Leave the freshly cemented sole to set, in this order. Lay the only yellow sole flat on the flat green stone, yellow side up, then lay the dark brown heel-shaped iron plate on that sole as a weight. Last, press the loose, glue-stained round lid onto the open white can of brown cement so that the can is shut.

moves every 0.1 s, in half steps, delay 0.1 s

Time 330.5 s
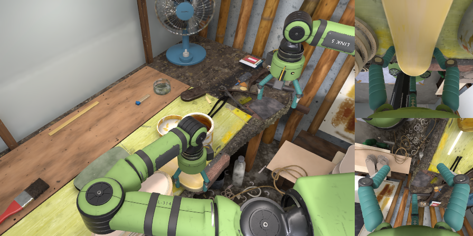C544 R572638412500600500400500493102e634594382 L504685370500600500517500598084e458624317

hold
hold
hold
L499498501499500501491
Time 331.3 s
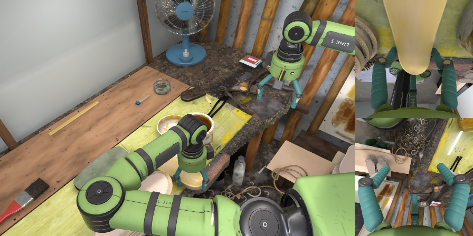C544 R572638412500600500400500493102e634594382 L504683370500600499517501599077e458624317

L500394500500494500500
L499386501500490500500
L496388502500486500500
L490408505499480501500e506466511
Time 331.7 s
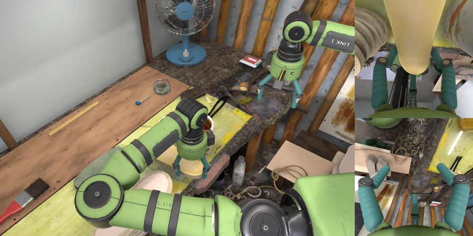C544 R572638412500600500400500493102e634594382 L504667370500600500514500599075e458621318

L483432509499472501500
L474460514499464501500
L468480517500458500500
L464494519500454500500
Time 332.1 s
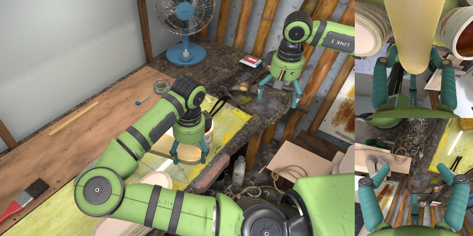C544 R572638412500600500400500493102e634594382 L501653371500600500498500600075e459616319

L464500519501452501500
L464500519501452501500
L464500519501454501500
L464498519501454501500
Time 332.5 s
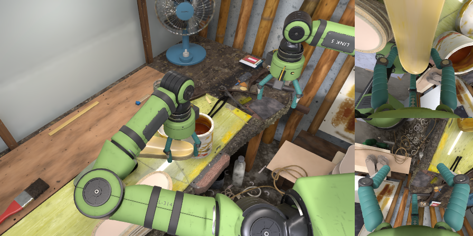C544 R572638412500600500400500493102e634594382 L495653374500600500470500596074e459617318

L464500519501452501500
L464500519501452501500
L463500517500452500500
L463500517500452500500
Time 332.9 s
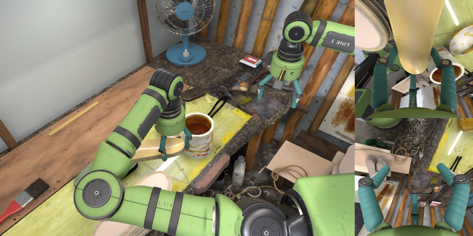C544 R572638412500600500400500493102e634594382 L489653377500600500445500583074e459618318

L464498519499452501500
L465498517500454503500
L464498519500454503500
L464500519501454501500e501492501
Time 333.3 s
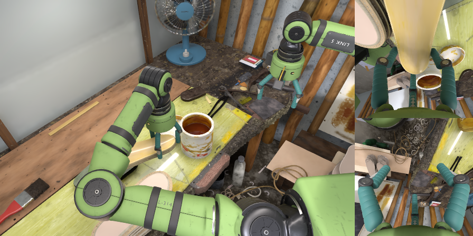C544 R572638412500600500400500493102e634594382 L483652380500600500423500564074e459618319

L464502519501454501500
L460506520501456501500
L452514523501460501500
L439528531500466500500
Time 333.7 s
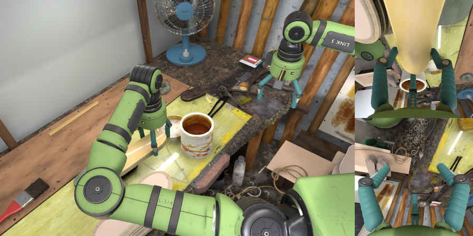C544 R572638412500600500400500493102e634594382 L476653384500600501409499540074e459617319

L427544536500474500500
L416560542499482501500
L409568544500488503500
L411568544500490503500
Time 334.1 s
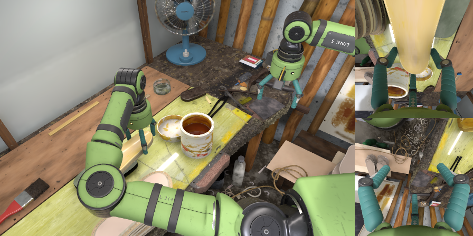C544 R572638412500600500400500493102e634594382 L465659390500600500403500524074e459618322

L420562541501492501500
L439546531
L458530519
L478516510500498503500
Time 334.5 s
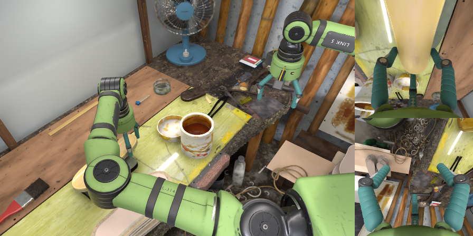C544 R572638412500600500400500493102e634594382 L451670396500600500402500519074e461619327

hold
hold
hold
hold
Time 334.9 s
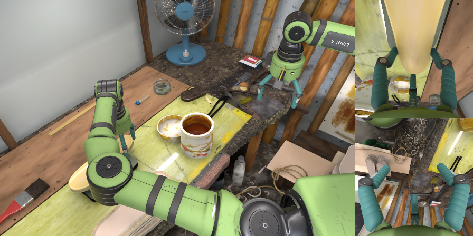C544 R572638412500600500400500493102e634594382 L448672398499600500402499518074e461619329

L501510501
L501522501501502499500
L503532500
L503536500
L503528500e500498500
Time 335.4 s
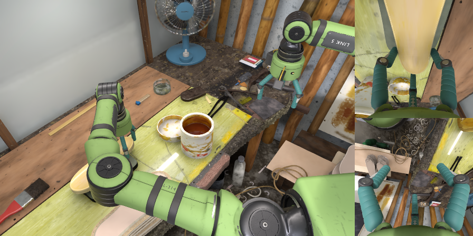C544 R572638412500600500400500493102e634594382 L448675398500600501402500518074e461620329

L500520500e500500500
L500510500e500500500
L500506500500500500528
hold
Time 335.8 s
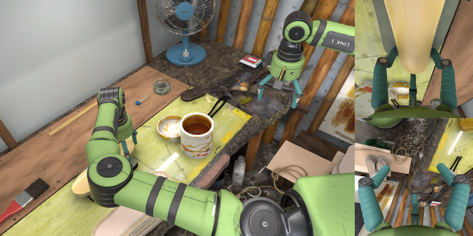C544 R572638412500600500400500493102e634594382 L448679398500600500402500519074e461620329

hold
hold
hold
hold
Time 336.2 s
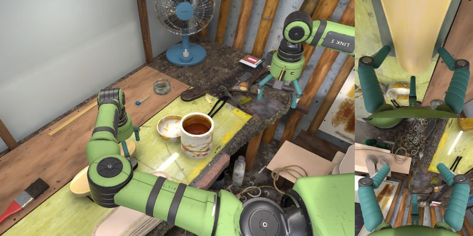C544 R572638412500600500400500493102e634594382 L448680398500600501402500518102e461620329

L500490500
L501482501
L505468507500496497500
L510462512500490494500
L521466527499480489500
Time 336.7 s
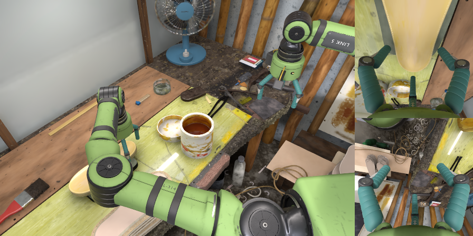C544 R572638412500600500400500493102e634594382 L448677398500600501402500518102e461620329

L530476538498470485500
L539486549498464482500
L544492553498460479500
L545496555499458477500
